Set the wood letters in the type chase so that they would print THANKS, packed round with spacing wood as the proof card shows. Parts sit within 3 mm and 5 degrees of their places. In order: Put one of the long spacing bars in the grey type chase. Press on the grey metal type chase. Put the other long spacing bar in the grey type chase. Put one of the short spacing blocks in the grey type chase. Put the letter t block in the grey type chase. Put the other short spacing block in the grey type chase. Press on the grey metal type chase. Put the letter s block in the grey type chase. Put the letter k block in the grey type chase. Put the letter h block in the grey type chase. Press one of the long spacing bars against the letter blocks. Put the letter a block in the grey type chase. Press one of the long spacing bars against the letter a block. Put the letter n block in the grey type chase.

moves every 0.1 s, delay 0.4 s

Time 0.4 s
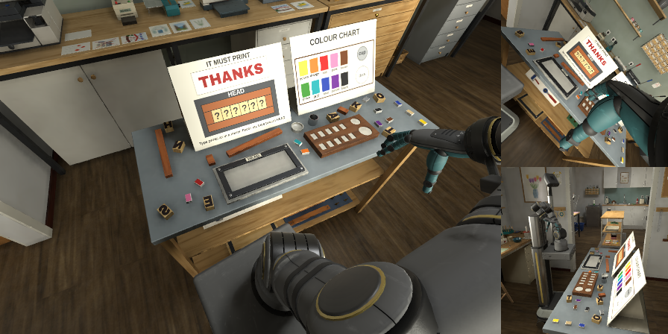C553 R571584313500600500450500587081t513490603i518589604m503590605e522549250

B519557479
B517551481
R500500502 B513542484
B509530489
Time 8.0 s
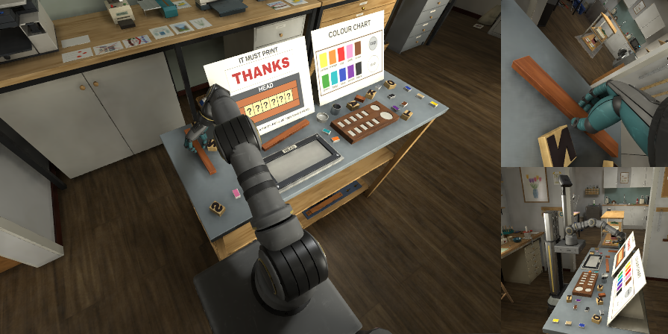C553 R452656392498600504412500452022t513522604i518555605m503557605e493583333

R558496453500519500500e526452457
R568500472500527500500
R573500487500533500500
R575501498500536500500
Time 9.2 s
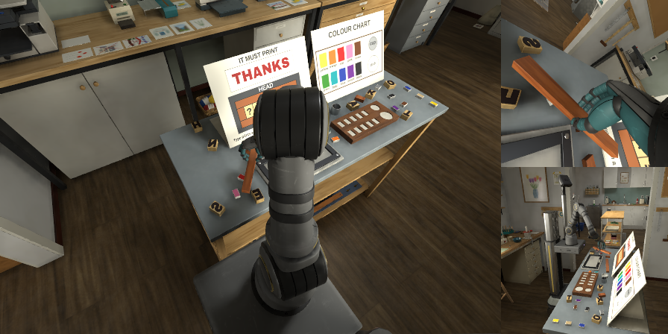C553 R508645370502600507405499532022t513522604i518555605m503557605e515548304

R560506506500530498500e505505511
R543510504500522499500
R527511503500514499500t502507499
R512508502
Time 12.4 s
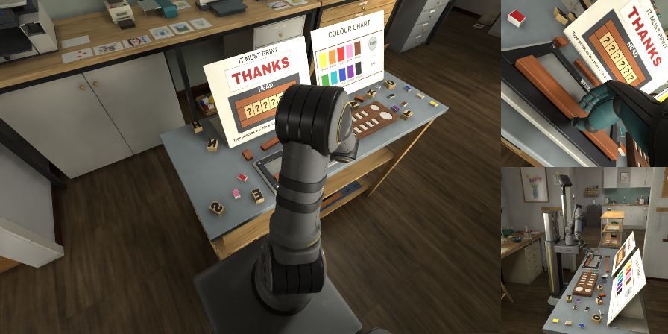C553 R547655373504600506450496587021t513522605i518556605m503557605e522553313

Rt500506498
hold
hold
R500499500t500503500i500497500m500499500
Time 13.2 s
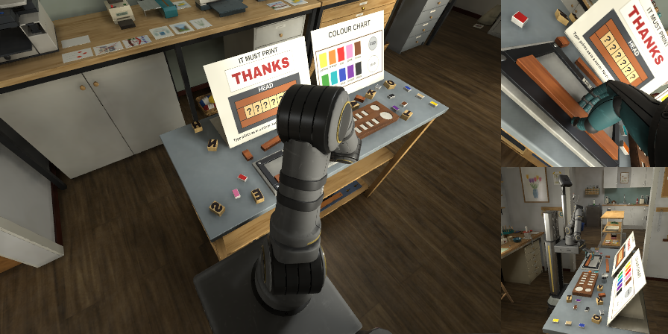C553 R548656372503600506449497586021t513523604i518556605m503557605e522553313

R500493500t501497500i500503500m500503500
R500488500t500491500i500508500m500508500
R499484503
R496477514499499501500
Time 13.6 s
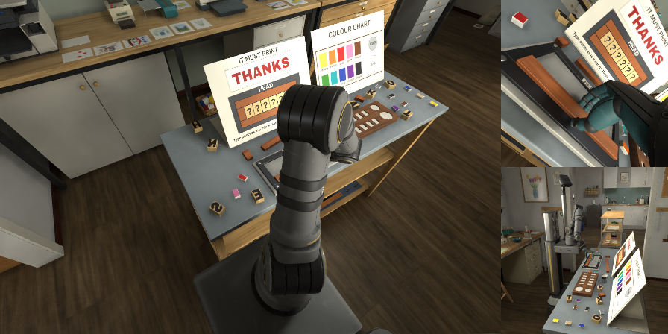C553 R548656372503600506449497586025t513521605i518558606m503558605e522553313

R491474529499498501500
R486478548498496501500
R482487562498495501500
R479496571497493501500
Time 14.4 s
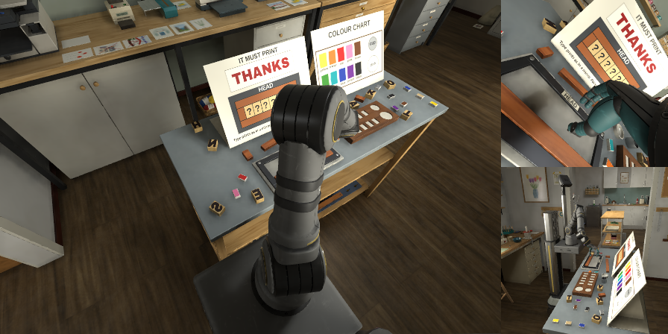C553 R543644389502600503445498584042t513512605i518566606m503567605e519556318

R495520518500499501500
R499513507
hold
hold
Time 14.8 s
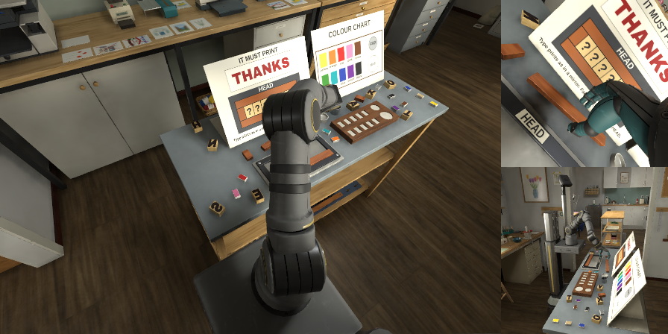C553 R537649410500600500439501579042t513512605i518566606m503567605e518570331

hold
hold
hold
hold
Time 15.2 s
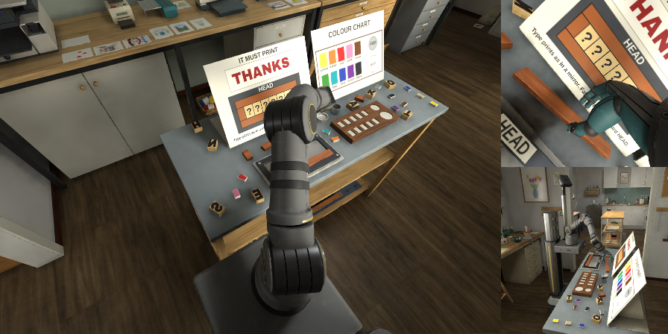C553 R536653413500600500439500579042t513512605i518566606m503567605e519573333

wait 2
R500505500500499500500t500506500i500494500m500495500
R500511500
R500516500t500506500i500494500m500495500
R500516500t500505500i500493500m500495500
R500513500501500500500t500505500i500493500m500495500
R500509500t500505500i500493500m500495500
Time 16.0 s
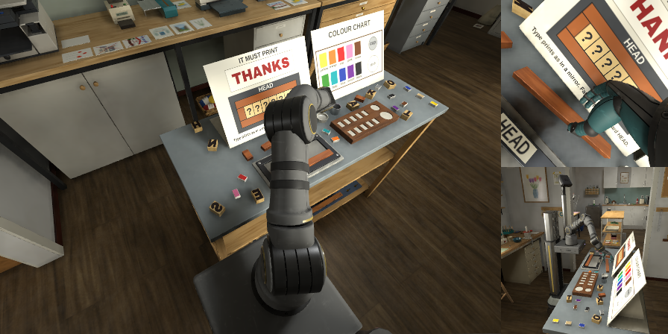C553 R536654413500600500439500579037t513514605i518564606m503565605e519574334

Rt500505500i500493500m500495500
Rt500500499i500498500m500495500
Rm500495500
Rt500504499i499494498m500499499
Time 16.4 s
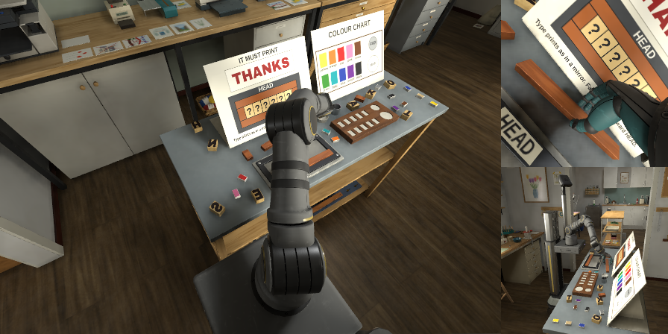C553 R536659413500600500438500579025t513520605i518556606m503559605e520576335

Rt500509499i499492498
R500499500
R500494500
R500486499m500499500
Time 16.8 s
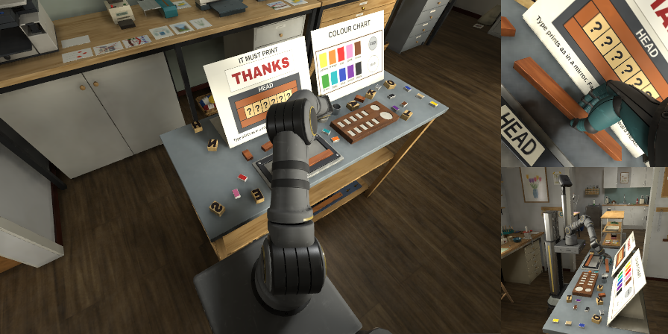C553 R536660413500600501438499579023t513519604i518555606m503554606e520576335

R501473493500501499500
R503463483500502499500
R506465464501505498500e490461470
R509476447501507498500e491456461
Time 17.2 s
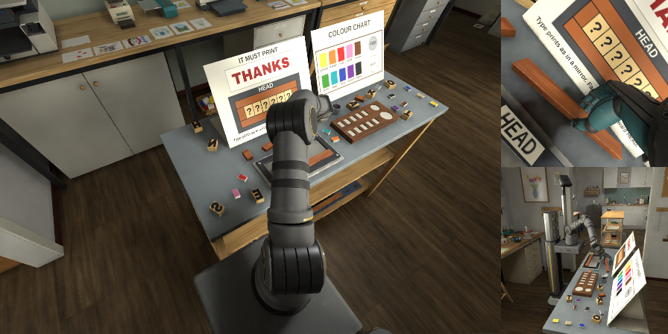C553 R536658413500600501438499579021t512521605i518554606m503555605e520575334

R510491440501508498500e495460459
R510501443501508498500e500469464
R507509459
R504512476500503499500
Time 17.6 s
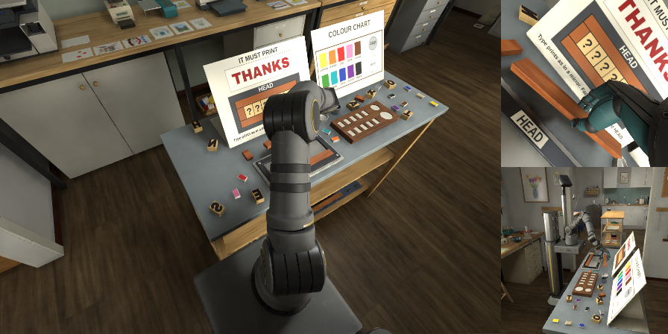C553 R538647403502600502442499582021t512521605i518554606m503555605e517563325

R502509490
Rt502508498
R500501499
hold
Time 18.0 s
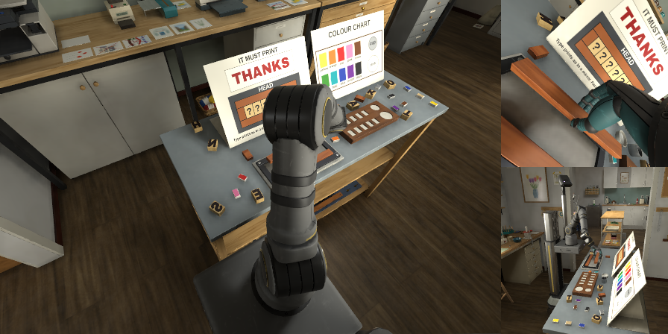C553 R541649387504600503448499586021t512520605i518554606m503555605e517554316

hold
hold
hold
R499504501502502500500
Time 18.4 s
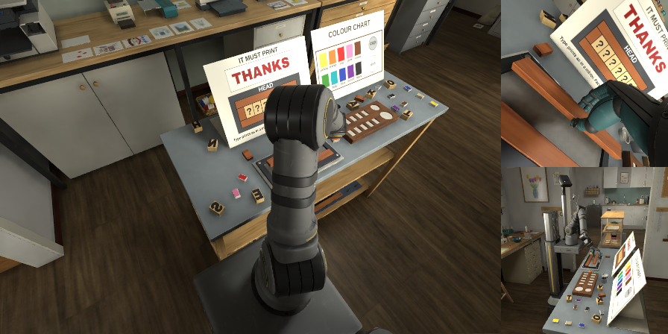C553 R541650386504600503449499586021t513521605i518554606m503555605e517554316

R498509502504503501500
R499512502504503501500
R500511501
R498507499
R497503498
R497501498
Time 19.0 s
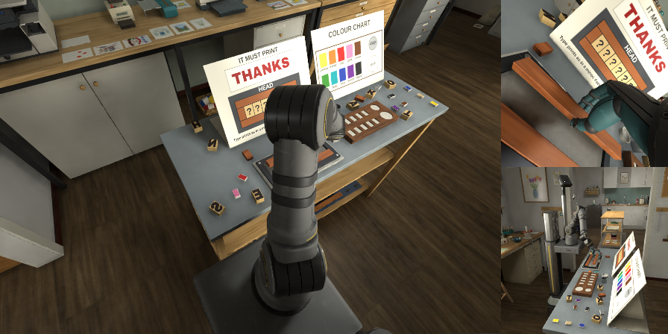C553 R540652387503600506451497587021t513521605i518554606m503555605e518555317

R497500499
R498502500499500502500
R500503501498500503500
R501504502497500504500
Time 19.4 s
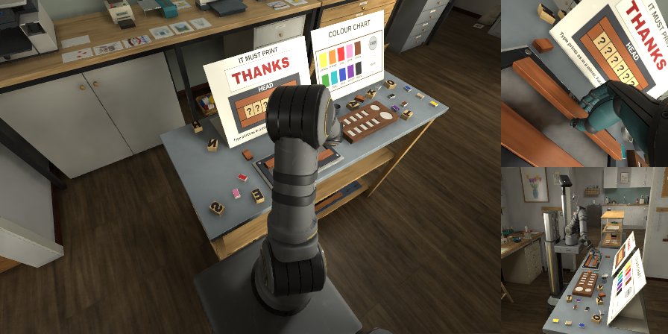C553 R540654386503600507451495587021t513521605i518554606m503555605e518555317

R500502503
R500501504
R499500504
hold
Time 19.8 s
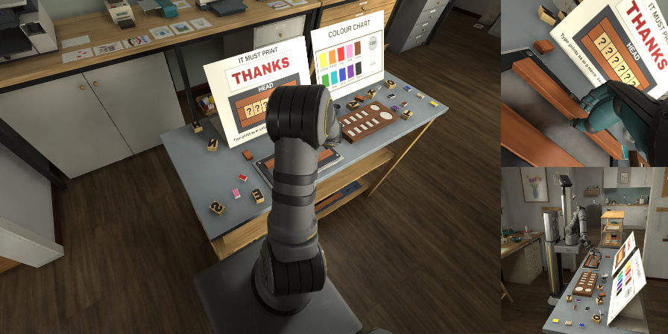C553 R539655386501600506451496587021t512521605i518554606m503555605e518556318

hold
hold
R499499501t501504499i500497499
Rt500501500i500501500m500501500
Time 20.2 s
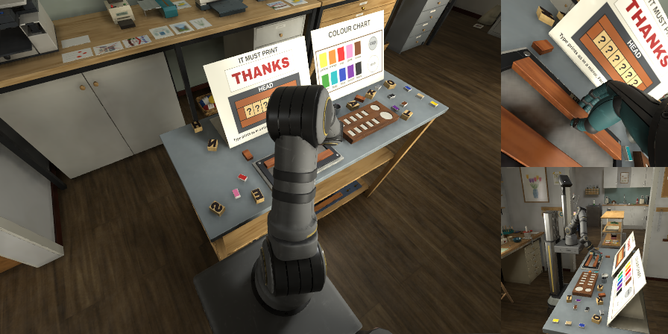C553 R539656387499600504452496587021t513520605i518553606m503555605e518557319

Rt500499500
R500499500t500499500i500502500m500502500
R500497500t500498500i500502500m500503500
R500493500t500497500i500503500m500504500
R500487500t500493499i500511499m500509500
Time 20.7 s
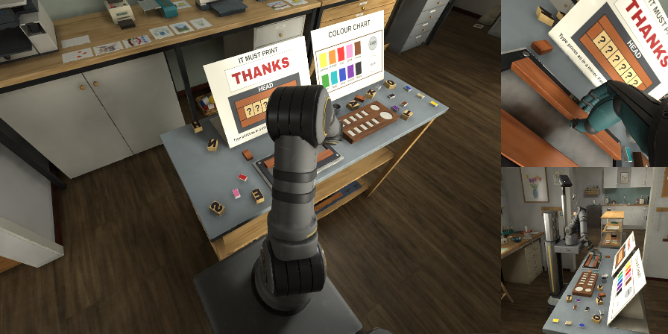C553 R539656387499600504452496587024t513519605i518554606m503555605e518557319

R500481503500502500500t500493500i500512499m500509500
R500475512499512500500t500496500i500509499
R500471524499524500500m500503500
R500477534499534500500
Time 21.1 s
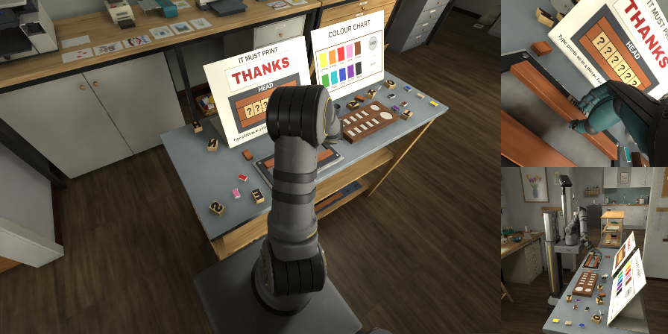C553 R539653387499600504452496587031t512516605i518558606m503560605e518556318

R501485538499537500500
R501493533499531500500
R500497524500522500500
R500499513501513500500
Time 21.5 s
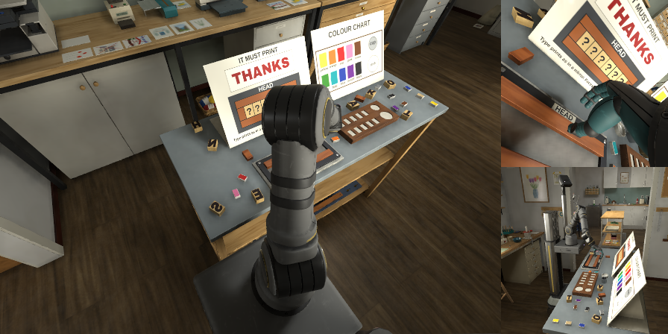C553 R539645394500600503473497596043t512511605i518567605m503567605e515553314

hold
hold
hold
hold
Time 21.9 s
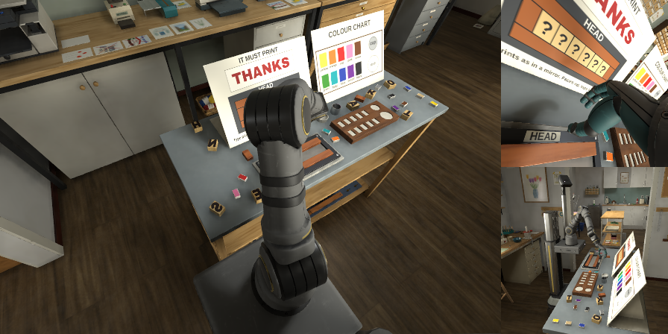C553 R539643403500600502503498600043t512512605i518567605m503567605e509556317

B500498500
B500491500
B500481500
B500471500
B500462500
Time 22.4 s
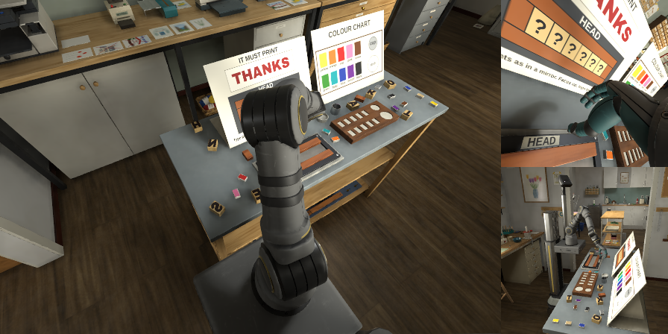C553 R540643403500600503505497600043t512512605i518567605m503567605e509556317

B501454501
B501446501
R501500501 B501440500
B500436500
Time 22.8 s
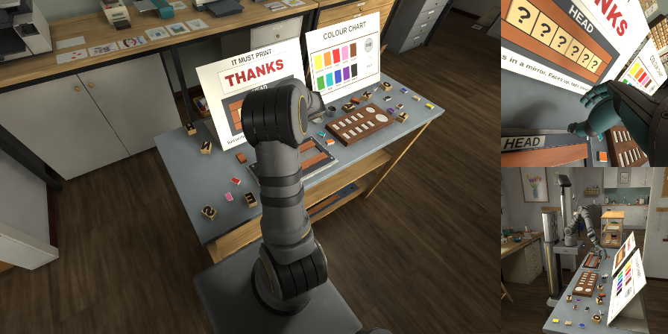C553 R540643404501600503505497600043t512512605i518567605m503567605e509556317

B500433501
B501431501
B501430500
B501431500
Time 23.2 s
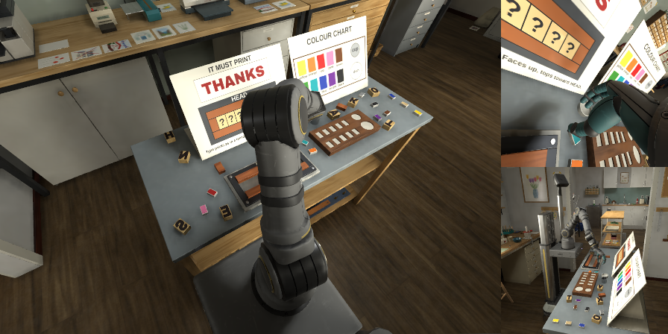C553 R540643403500600503505497600043t512512605i518567605m503567605e509556317

B501434501
B501438501
B500443501
B500449500
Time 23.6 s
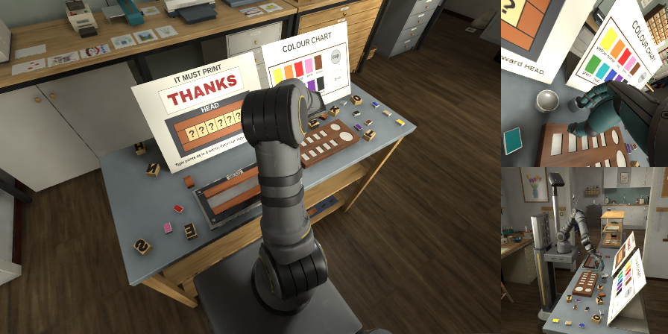C553 R539643403500600503505497600043t512512605i518567605m503567605e509556317

B500457500
B501466500
B501476500
B500486500
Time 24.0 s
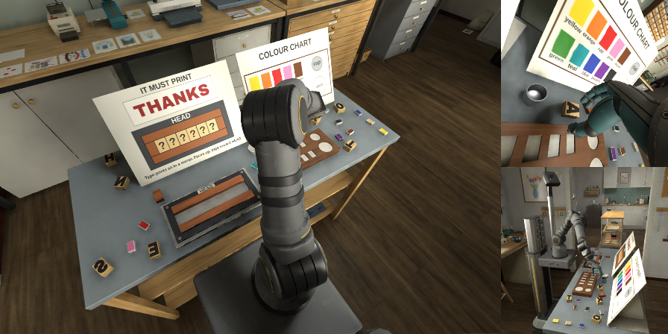C553 R539643403500600503505497600043t512512605i518567605m503567605e508556317

hold
hold
hold
hold
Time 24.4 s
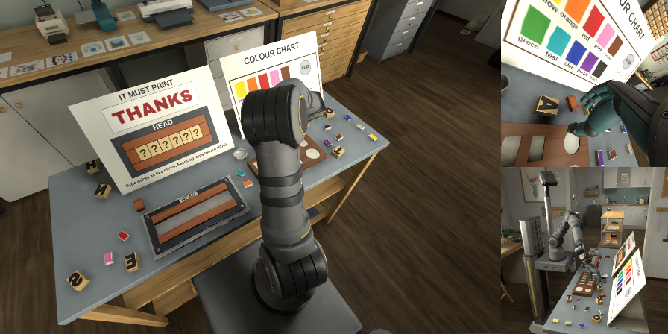C553 R539643403500600503505497600043t512512605i518567605m503567605e508556317

hold
R500500505500504500500
R500501510499510500500
R501504521499521500500
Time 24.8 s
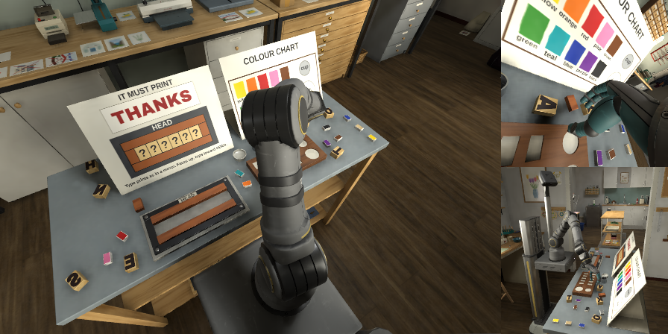C553 R540643403500600503505497600043t512512605i518567605m503567605e509556317

R501507530498530500500
R501514535499535500500
R500520535499534500500
R499523525500525500500i500499500
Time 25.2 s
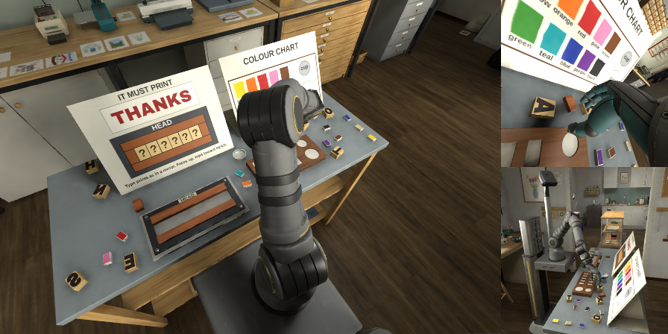C553 R540643406500600502516498599043t512512605i518567605m503567605e505559320

R499522514500514500500
R500514505501506500500
hold
hold
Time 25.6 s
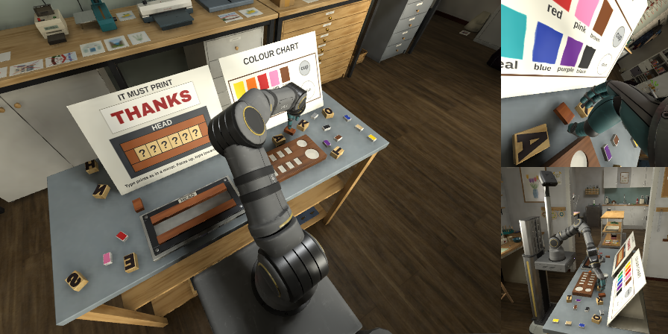C553 R540650418500600499552500585043t512512605i518567605m503567605e492578329

hold
R500505499500501500500t500503500i500497500m500497500
R501511499t500505500i500495500m500495500
R501516499500501501500
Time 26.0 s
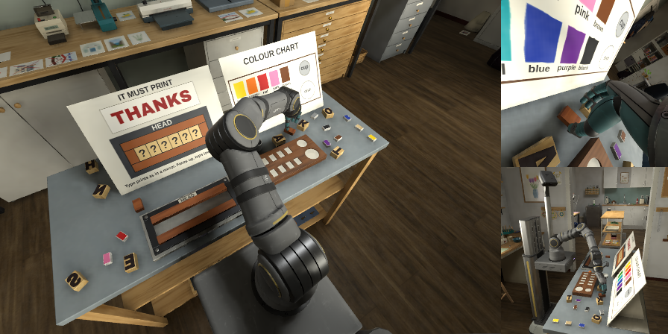C553 R540653419500600500557500582042t512512605i518566605m503567605e491581331

R501516499500501501500t500505500i500495500m500495500
R500513499t500505500i500496500m500495500
R500509500t500505500i500496500m500495500
Rt500505500i500496500m500495500
